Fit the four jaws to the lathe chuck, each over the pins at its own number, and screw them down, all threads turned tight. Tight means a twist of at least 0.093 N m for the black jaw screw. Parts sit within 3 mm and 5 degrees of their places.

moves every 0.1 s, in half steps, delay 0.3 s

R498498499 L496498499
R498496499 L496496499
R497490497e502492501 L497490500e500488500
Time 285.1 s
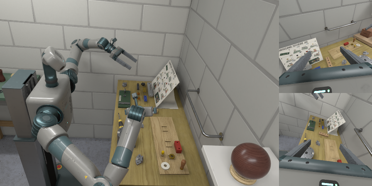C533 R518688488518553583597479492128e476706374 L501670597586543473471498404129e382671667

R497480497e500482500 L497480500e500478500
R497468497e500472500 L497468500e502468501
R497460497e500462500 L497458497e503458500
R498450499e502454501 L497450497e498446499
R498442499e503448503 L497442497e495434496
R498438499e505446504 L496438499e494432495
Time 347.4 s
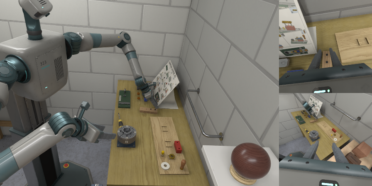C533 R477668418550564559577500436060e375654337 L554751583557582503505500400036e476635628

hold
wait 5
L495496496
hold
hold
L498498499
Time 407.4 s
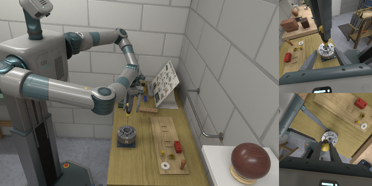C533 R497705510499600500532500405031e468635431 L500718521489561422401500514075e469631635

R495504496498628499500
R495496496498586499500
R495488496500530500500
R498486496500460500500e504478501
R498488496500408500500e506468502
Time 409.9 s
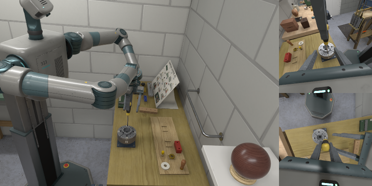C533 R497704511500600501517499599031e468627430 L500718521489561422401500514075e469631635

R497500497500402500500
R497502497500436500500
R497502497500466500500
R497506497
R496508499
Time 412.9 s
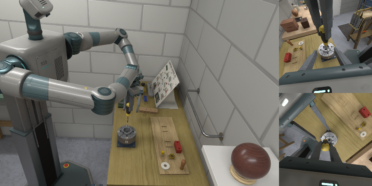C533 R497705510499600500550500413031e468635430 L500718521489561422401500514075e469631635

R495504496498636499500
R495504496498630499500e495530506
R495496496498588499500
R495488496500530500500
R498486496500462500500e504476501
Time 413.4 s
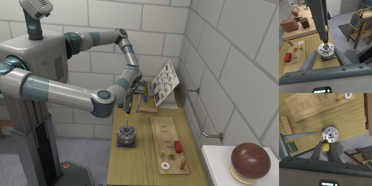C533 R497705510499600500451500413031e467639430 L500718521489561422401500514075e469631635

R497488497500408500500e508464506
R498494499500378500500
R497498500500368500500
R500496500500366500500
R499498502500364500500
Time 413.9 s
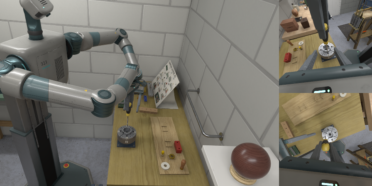C533 R497704510499600500459500409031e467638430 L500718520489561422401500514075e469631635

R499496502500364500500
R497498500500364500500
R497498500502364501500
R497498500502364501500
R497496500500366500500
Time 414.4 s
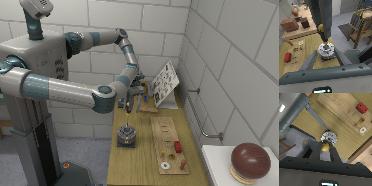C533 R497704510500600499559499419031e468633431 L500718521489561422401500514075e469631635

R494496500500366500500
R494496500500364500500
R494498500500364500500
R496498499500364500500
R494496498500364500500
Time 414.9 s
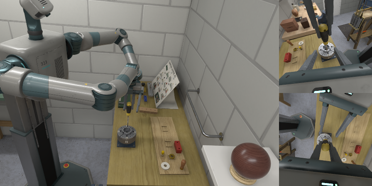C533 R497704511500600499599500512031e468630431 L500718521489561422401500514075e469631635

R494496498500364500500
R494496498500364500500
R494498498500364500500
R494498498499364502500
R497498497499368502500
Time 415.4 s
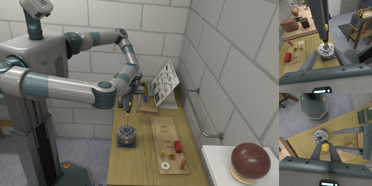C533 R497704511501600500538500593031e468628430 L500718521489561422401500514075e469631635

R497498497500382500500
R497500497500402500500
R497502497501434498500
R497502497500466500500
R496506499500488500500
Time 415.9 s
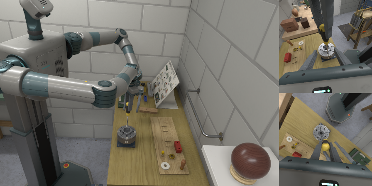C533 R496704510500600500443500582031e469626430 L500718521489561422401500514075e469631635

R496508499
R496508499
hold
hold
hold
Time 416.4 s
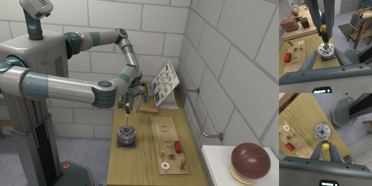C533 R496706510500600500426500567031e468627430 L500718521489561422401500514075e469631635

R498504499500546500500
R498504499500592500500
R497504500501622498500e499518502
R497504500500630497500
R498504499500634497500
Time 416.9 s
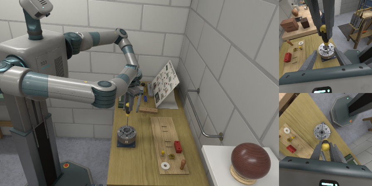C533 R496706510500600500437500577031e468627430 L500718521489561422401500514075e469631635

R500504500501638498500
R501504498501640498500
R501504498501640498500
R501504498500640497500
R500504497500642497500
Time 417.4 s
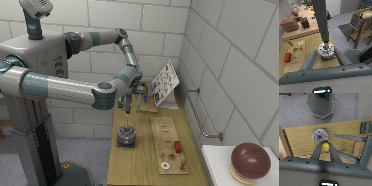C533 R496706511500600500533500595031e468629431 L500718521489561422401500514075e469631635

R500504497500642497500
R501504496500642497500
R501504496500640497500
R500504494500640497500
R500504494500632497500
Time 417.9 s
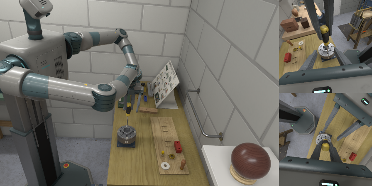C533 R497706511500600500599500515031e468631431 L500718521489561422401500514075e469631635

R500504494498622499500
R500504494498614499500e496526502
R497506495498610499500
R497506495498610499500
R497506495498610499500
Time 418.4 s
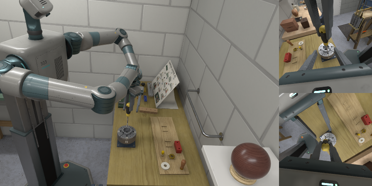C533 R497706510499600500565501424031e468634431 L500718521489561422401500514075e469631635

R497506495498610499500
R497506495498610499500
R497506495498610499500
R495506496498610499500
R495506496498610499500
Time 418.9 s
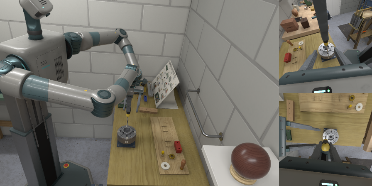C533 R497706510499600500487500401031e467638430 L500718521489561422401500514075e469631635

R495506496500610500500
R495506496500610500500
R495506496500608500500
R497506497500580500500
R497506497500544500500
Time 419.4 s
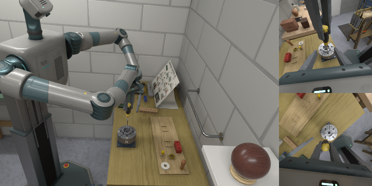C533 R496706510500600500417500444031e466642430 L500718521489561422401500514075e469631635

hold
hold
hold
R497496497500494500500
R497490497500480500500
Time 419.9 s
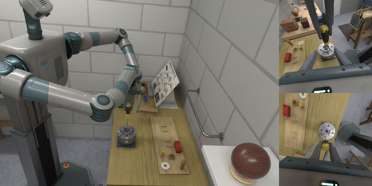C533 R496706510500600501401500485031e466644430 L500718521489561422401500514075e469631635

R497488497500440500500e510456501
R497490497498402499500e510450501
R500492497498376499500e507458501
R498496499500368500500e505476507
R498496499500366500500
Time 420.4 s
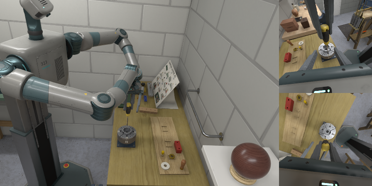C533 R496705510500600500407500463031e466642430 L500718521489561422401500514075e469631635

R498496499500364500500
R497498500500364500500
R500496500500364500500
R497496500500366500500e500496506
R497498500502368501500
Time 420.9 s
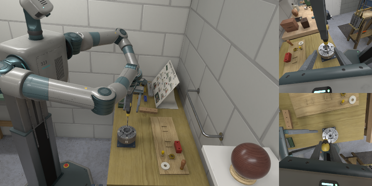C533 R497705510500600500484500401031e468635430 L500718521489561422401500514075e469631635

R496498502502368501500e501506508
R497498500500368500500
R497498500500366500500
R497496500500364500500
R494496500500364500500
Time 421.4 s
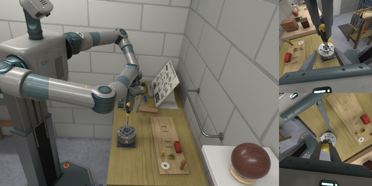C533 R497704510500600500578500437031e468633430 L500718521489561422401500514075e469631635

R494496500500364500500
R496498499500364500500
R496498499500364500500
R496498499500366500500
R494496498500366500500
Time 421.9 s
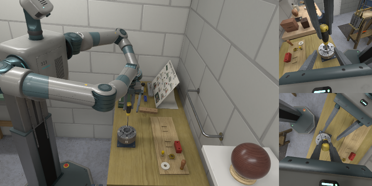C533 R497704511500600500593500537031e468631430 L500718521489561422401500514075e469631635

R494496498500366500500
R496498499500380500500
R497502497500400500500
R497502497500436500500
R497502497500466500500
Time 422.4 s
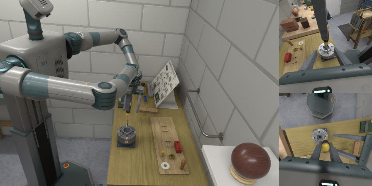C533 R496704511500600500514500599031e468628430 L500718521489561422401500514075e469631635

R496504499
R496508499
R496508499
hold
hold
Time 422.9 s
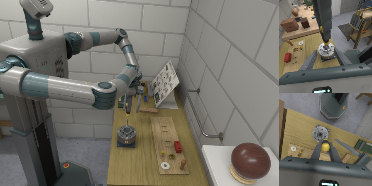C533 R496706510500600500476500597031e468628430 L500718521489561422401500514075e469631635

hold
R498506499500538500500
R498506499500576500500
R498506499500604500500
R498506499498610499500
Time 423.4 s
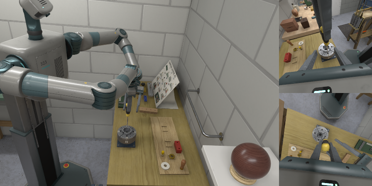C533 R496706510500600500477500597031e468628430 L500718521489561422401500514075e469631635

R498506499500612497500e499520507
R498506499500610497500
R500506497501612498500
R500506497501612498500
R500506497501612498500
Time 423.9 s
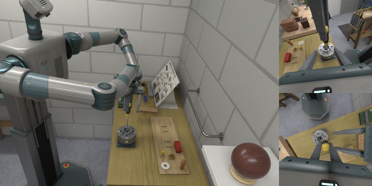C533 R496706511500600500552500585031e468630431 L500718521489561422401500514075e469631635

R500506497498612499500
R500506497498612499500
R498506496498612499500
R498506496500612497500
R498506496500612497500
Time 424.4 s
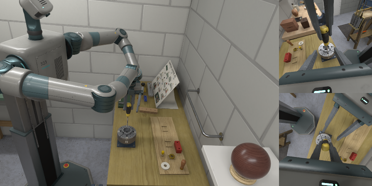C533 R497706511499600500599501516031e468632431 L500718521489561422401500514075e469631635

R498506496498612499500
R498506496500610500500
R498506496498610499500
R497506495498612499500
R497506495498612499500
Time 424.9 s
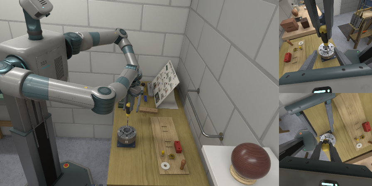C533 R497706511499600500577500436031e468635431 L500718521489562422401500514075e469631635

R497506495498612499500e494528500
R497506495498612499500
R495506496500612500500
R495506496500612500500
R495506496500612500500
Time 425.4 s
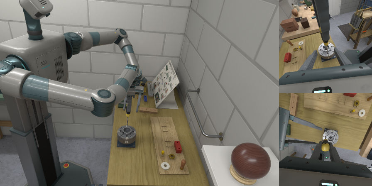C533 R497706510500600500502500400031e467638430 L500718521489561422401500514075e469631635

R495506496500612500500
R495506496500612500500
R496506499500612500500
R496506499500606500500
R496506499500574500500
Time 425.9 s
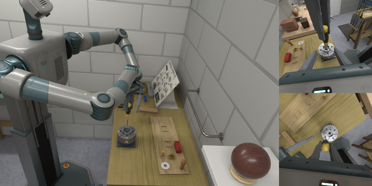C533 R496706510500600501425500434031e466642430 L500718521489561422401500514075e469631635

hold
R497506497500512500500
hold
hold
R497498497500494500500
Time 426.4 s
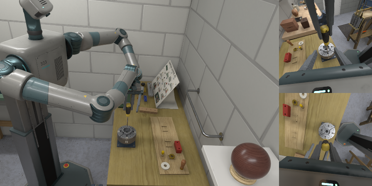C533 R496706510500600500401500485031e466646431 L500718521489561422401500514075e469631635

R497490497500478500500
R497488497500440500500e510458501
R497490497500402500500e512450502
R498494499500376500500
R498496499500368500500
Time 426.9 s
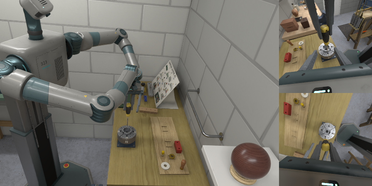C533 R496705510500600500403500477031e466645430 L500718521489561422401500514075e469631635

R498496499500366500500
R498498499500364500500
R498498499500364500500
R497498500500364500500
R497496500500366500500
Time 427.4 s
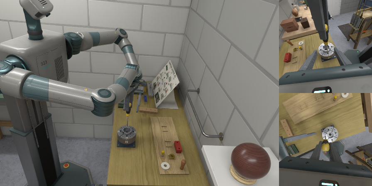C533 R497705510500600500463499407031e467637430 L500718521489561422401500514075e469631635

R497496500500368500500e500498506
R497496500502368501500
R497498500502368501500
R497498500500366500500e500498506
R497498500500364500500
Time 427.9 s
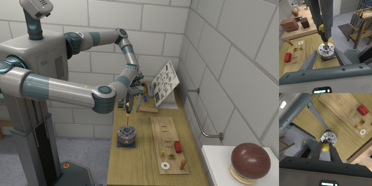C533 R497705510500600499563499422031e468633430 L500718521489561422401500514075e469631635

R496498502500364500500
R496496499500364500500
R496496499500364500500
R496496499500364500500
R496498499500366500500
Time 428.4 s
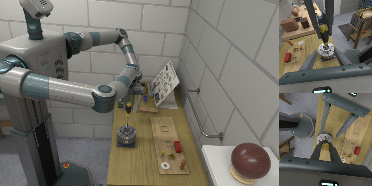C533 R497705511500600500599500516031e468632430 L500718521489561422401500514075e469631635

R494498498500366500500
R494498498500366500500
R496498499500380500500
R497500497500400500500
R497502497500436500500
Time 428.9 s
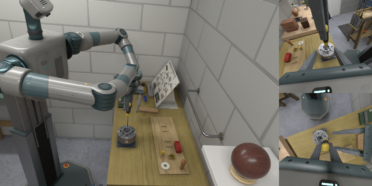C533 R496705511500600500535500594031e468630430 L500718521489561422401500514075e469631635

R497502497500466500500
R496506499
R496508499
R497508500
hold
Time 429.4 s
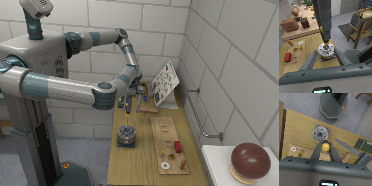C533 R496706510500600500477499597031e468629430 L500718521489561422401500514075e469631635

hold
R498506499500538500500
R498506499501576498500
R498506499500604497500
R498506499500610497500
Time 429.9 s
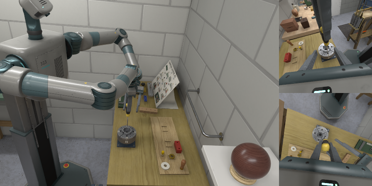C533 R496706511500600500477500597031e468629430 L500718521489561422401500514075e469631635

R498506499500612497500e497522500
R500506497501612498500
R500506497501612498500
R500508497501610498500
R500508497498590499500
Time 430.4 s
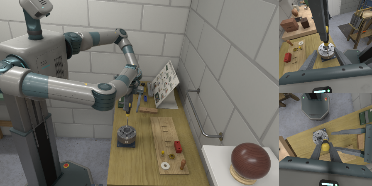C533 R496706511500600500552500585031e468630431 L500718521489561422401500514075e469631635

R498498499500468500500
hold
hold
hold
R496498499
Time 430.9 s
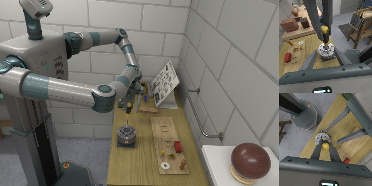C533 R497706511500600500584500555031e468633431 L500718521489561422401500514075e469631635

hold
R496494499
R496486499500496497500
R496474499500474497500
R496460499500436497500
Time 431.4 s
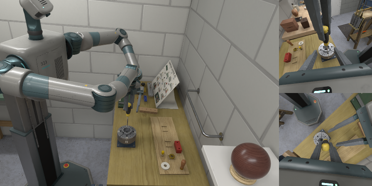C533 R497706511500600500574500567031e468632431 L500718521489561422401500514075e469631635

R491450495501402498500
R485446490501388498500
R474476478500384500500
R469490469499384502500
R464496459499384502500
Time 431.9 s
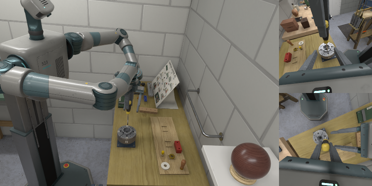C533 R496700511501600501541499591031e468628430 L500717521489561422401500514075e469631635

R459500455499384502500
R461504459500384500500
R468508470500384500500
R477514481500406500500
R488520490500444500500
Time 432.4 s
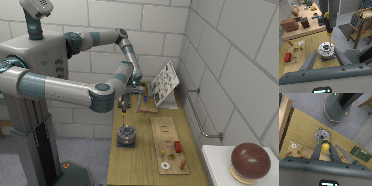C533 R489699503500600501453499588031e468625421 L500718521489561422401500514075e469631635

R495520496
R498514499
hold
hold
hold
